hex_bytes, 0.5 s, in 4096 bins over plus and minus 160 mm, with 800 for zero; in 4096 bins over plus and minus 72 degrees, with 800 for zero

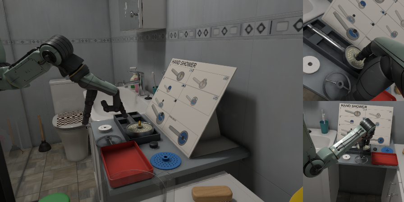R -163 247 662, 0 100 0, 92 0 38, 83, tips 19 -13 147, 20 125 149, 8 53 90, -13 49 80. Base. Camera 342, -1 28 96, 100 2 0

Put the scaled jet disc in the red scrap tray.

7CA9E58257EA7FE9657B47FE8E580F805749816800800800800800800800800800
